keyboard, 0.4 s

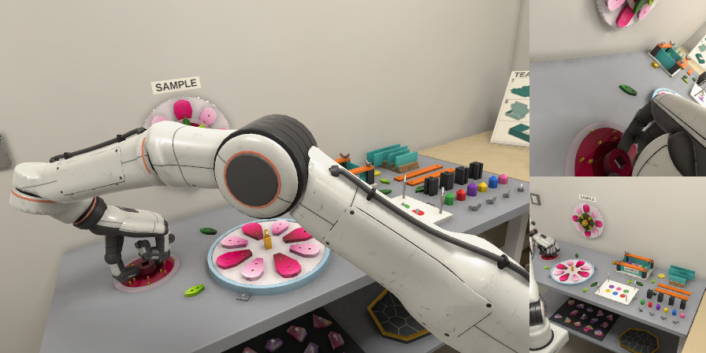R -310 422 612, 0 100 0, 70 0 71, 17, tips 24 40 154, 24 93 156, 9 62 94, -14 58 85, -31 58 76. Base. Camera 426, -4 34 94, 99 11 0

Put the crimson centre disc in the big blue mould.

> d25 r34 w2 x15 middle 0 2 -3 ring 0 1 -2 little -1 1 -2
